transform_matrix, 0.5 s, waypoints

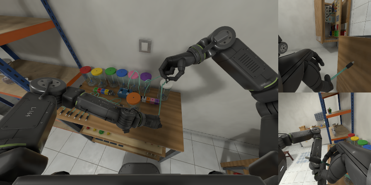R 375 -94 460, -70 41 -58, 50 86 0, 0, tips 15 30 91, 16 44 92, 6 38 52, -9 37 47, -19 36 43. L 359 -87 179, 61 -36 -70, 50 86 0, 16, tips 14 -20 90, 14 -59 91, 5 -37 62, -8 -34 55, -18 -33 50. Base. Head 0 49. Camera 132 -1 672, 66 0 -75, 0 -100 0
right matrix: -0.500 0.504 -0.704 0.375 0.294 0.864 0.409 -0.094 0.815 -0.002 -0.580 0.460; gripper: 0.000; thumb: 0.015 0.030 0.091; index: 0.016 0.044 0.092; middle: 0.006 0.038 0.052; ring: -0.009 0.037 0.047; little: -0.019 0.036 0.043
left matrix: -0.608 0.503 0.615 0.359 0.351 0.865 -0.359 -0.087 -0.712 -0.002 -0.702 0.179; gripper: 0.016; thumb: 0.014 -0.020 0.090; index: 0.014 -0.059 0.091; middle: 0.005 -0.037 0.062; ring: -0.008 -0.034 0.055; little: -0.018 -0.033 0.050
base: 0.000 0.000 0.000
head: -0.001 0.849

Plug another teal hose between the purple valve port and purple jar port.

right matrix: -0.500 0.504 -0.704 0.375 0.294 0.864 0.409 -0.095 0.815 -0.003 -0.580 0.460; thumb: 0.016 0.046 0.082; index: 0.019 0.029 0.081; middle: 0.006 0.038 0.051; ring: -0.009 0.036 0.047
left matrix: -0.607 0.503 0.615 0.359 0.352 0.865 -0.359 -0.087 -0.712 -0.002 -0.702 0.178; thumb: 0.014 -0.019 0.090; index: 0.014 -0.060 0.091; ring: -0.008 -0.034 0.054
head: 0.001 0.848
